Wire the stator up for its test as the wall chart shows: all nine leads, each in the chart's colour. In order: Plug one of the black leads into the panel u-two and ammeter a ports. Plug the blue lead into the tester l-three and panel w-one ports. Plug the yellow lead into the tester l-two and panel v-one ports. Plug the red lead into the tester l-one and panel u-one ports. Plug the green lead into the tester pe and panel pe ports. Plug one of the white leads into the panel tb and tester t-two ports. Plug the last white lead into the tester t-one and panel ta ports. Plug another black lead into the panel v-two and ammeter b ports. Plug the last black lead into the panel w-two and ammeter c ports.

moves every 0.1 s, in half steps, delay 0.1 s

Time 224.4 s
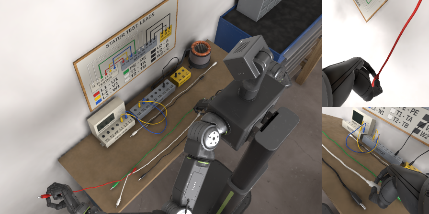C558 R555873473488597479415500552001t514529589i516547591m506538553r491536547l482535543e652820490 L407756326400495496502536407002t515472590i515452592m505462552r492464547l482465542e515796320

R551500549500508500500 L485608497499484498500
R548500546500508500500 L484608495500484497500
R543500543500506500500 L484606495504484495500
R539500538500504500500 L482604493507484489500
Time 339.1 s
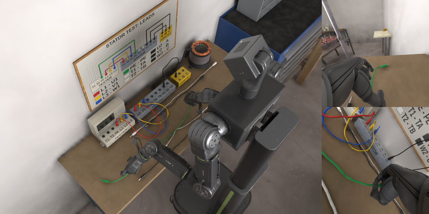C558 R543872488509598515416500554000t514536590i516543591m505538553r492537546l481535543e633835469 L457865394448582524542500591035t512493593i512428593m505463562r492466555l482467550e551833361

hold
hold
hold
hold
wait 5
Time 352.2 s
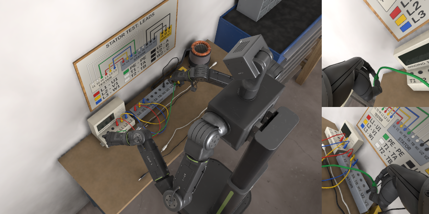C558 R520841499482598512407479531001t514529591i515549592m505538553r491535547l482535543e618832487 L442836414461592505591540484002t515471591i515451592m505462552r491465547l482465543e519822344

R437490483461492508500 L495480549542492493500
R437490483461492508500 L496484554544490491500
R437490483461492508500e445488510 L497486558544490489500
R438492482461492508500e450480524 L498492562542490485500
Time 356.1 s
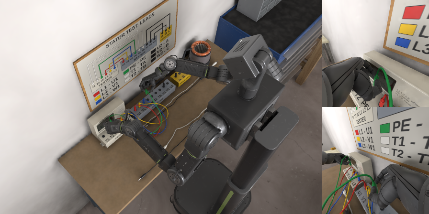C558 R482847491482570431403500526003t515529590i515549592m505538552r491537546l481535542e585819499 L437853450480570569596500528002t515471591i515451592m505462552r491464547l482465542e524835375

L503538498
L504530499
L504522499
L504518499
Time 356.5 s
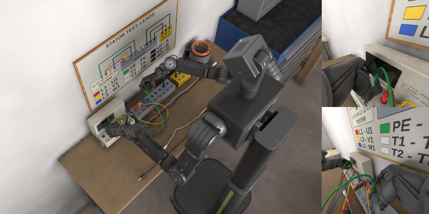C558 R482847491482570431403500526003t515529590i515549592m505538552r491537546l481535542e585819499 L437861450480570569596500528002t515471591i515451592m505462552r491464547l482465542e525835376

hold
hold
hold
hold
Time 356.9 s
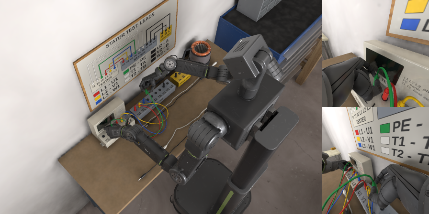C558 R482847491482570431403500526003t515529590i515549592m505538552r491537546l481535542e585819499 L437864450480570569596500528002t515471591i515451592m505462552r491464547l482465542e526835376

L504502499
L507504499
L507508499
L507510499
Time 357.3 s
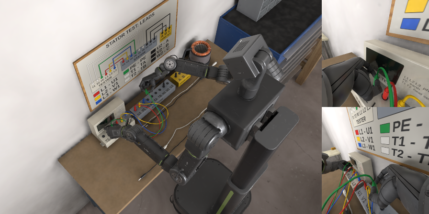C558 R482847491482570431403500526003t515529590i515549592m505538552r491537546l481535542e585819499 L437864450480570569596500528002t515471591i516451592m505462552r491464547l482465542e526835376

L504514499i505521485e494500495
L503514500e491498492
L504512499e492498493
L506514498
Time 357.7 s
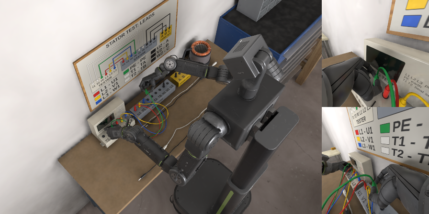C558 R482847491482570431403500526003t515529590i515549592m505538552r491537546l481535542e585819499 L437866449479569569596501528002t516471591i515451592m505462552r491464547l482465542e526835375

L504516499
L504518499
L503520498
L503520498
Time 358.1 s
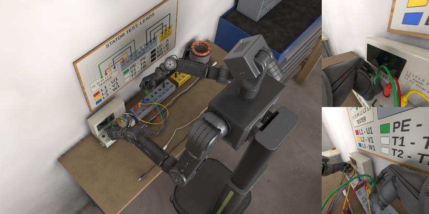C558 R482846491482570431403500526003t515529590i515549592m505538552r491537546l481535542e585819499 L437867449479569569596501528001t519471590i515451592m505462552r491464547l482465542e525835375

Lt499477482i505521485
L504512499
hold
hold
R502504499 L503504498t498487492i502512493
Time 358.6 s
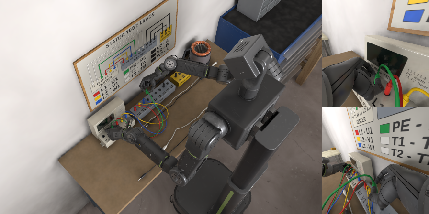C558 R482846491482570431403500526003t515529590i515549592m505538552r491537546l481535542e585819499 L437868449479569569596501528001t519470590i515451592m505462552r491464547l482465542e526835375

R501510502 L502496499t500500501i500501500
R501514502 Lt500501500i499499500
R501512502 L501492502t501502500i496498499
R503512500 Lt501503500i498497500
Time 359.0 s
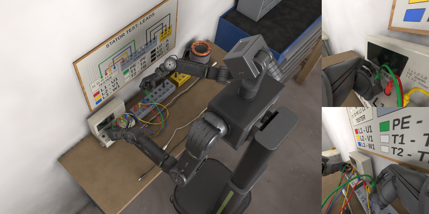C558 R482848491482570431403500526003t515529590i515549592m505538552r491537546l481535542e585819498 L438868449480570569596500528002t518471591i516451592m505462552r491464547l482465542e526835375

R503512500 L503490498t501503500i499497500
R503512500 L504476489t499504500i500496500m500501504r500501503l500501503
R503512500 L507456479t498502500m500500505
R503512500 L512432473501502502500t497501500m500500506r500502506l501502505
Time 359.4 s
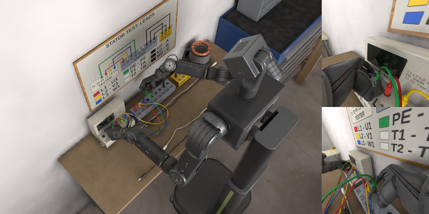C558 R482851491482570431403500526003t515529590i515549592m505538552r491537546l481535542e585820498 L438866448480570569596500528007t519475590i515447592m505463553r491464547l482465543e526835374

R503514500 L517412469502506503500t497500500m500500505r500501504l500500503e491488449
R503514500 L530400474506514508500m500500504r500500502l500500503e490482435
R503514500498500501500 L548402483507522512500m500500503r500500502
R503512500 L575428505507526512500m500500502
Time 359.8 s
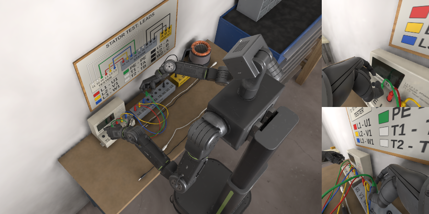C558 R482853492482570431403500526003t515529590i515549592m505538552r491537546l481535542e584820497 L440854444480569570596501527009t515476590i515445592m505463560r491466553l482467547e525833365

R504512502 L596462527509526511500r500501502
R504512502 L611490543507524509500r500500502l501500501
R504512502 L618502551509522508500
R503514500 L617508553509520508500e567506501
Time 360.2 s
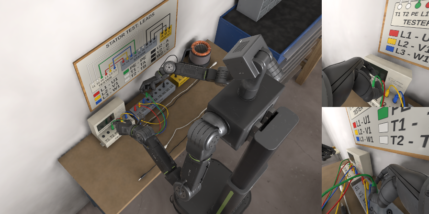C558 R482855492482569430403500525003t515529590i515549592m505538552r491537546l481535542e584820496 L453843445486565575599507512009t515476590i515445592m505463562r492466554l482466549e532832358

R501512502 L612514553509520508500l500501501
R501512502 L599530553509522508500
R501512502 L581540549508520507500e526500500
R503508500 L550532535506514505500e503498498
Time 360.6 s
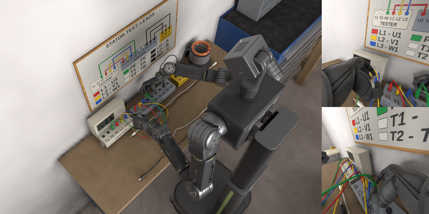C558 R482858492482569430403500525003t515529590i515549592m505538552r491537546l481535542e583820496 L474845455492560579599512500009t515476590i515445592m505463562r492466556l482467550e544833359

L525518516
hold
hold
hold
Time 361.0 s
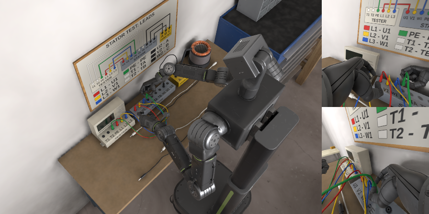C558 R482859492482569430403500525003t515529590i515549592m505538552r491537546l481535542e583820495 L482850461496557582599515493009t515476590i515445592m505463562r492466556l482467550e545833358

R502506503
R505512506
R503514508
R504514505
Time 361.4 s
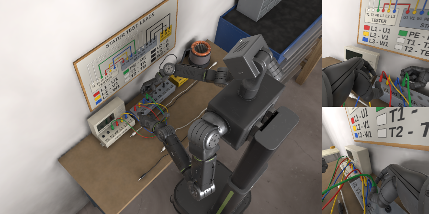C558 R482861493482569430403500525003t515529590i515549592m505538552r491537546l481535542e583820495 L482850461497557582599515493009t515476590i515445592m505463562r492466556l482467550e545833358

R504514502
R503512500
R503508500
hold
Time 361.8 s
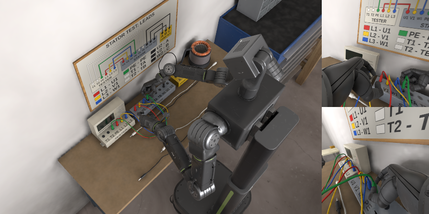C558 R482863494482569430403500525003t515529590i515549592m505538552r491537546l481535542e582820495 L482850461497557582599515493009t515476590i515445592m505463562r492466556l482467550e545833358

Rt499511495i502489493r500500501l500500501
Rt500513493i503487492
Rt500515492i502485490
Rt501518489i502483488
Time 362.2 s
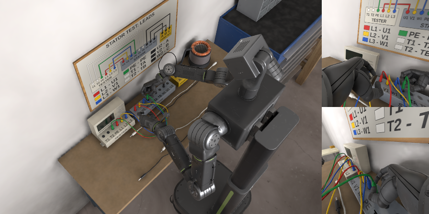C558 R483864494482569430403500525002t515529590i517549592m505538552r492537547l481535542e582820495 L482850461497557582599515493009t515476590i515445592m505463562r492466556l482467550e545833358

Rt502520487i504482486
R503500500t502521486i504481485
R506502501t503522485i505480484
R506506501t503523484i505479483
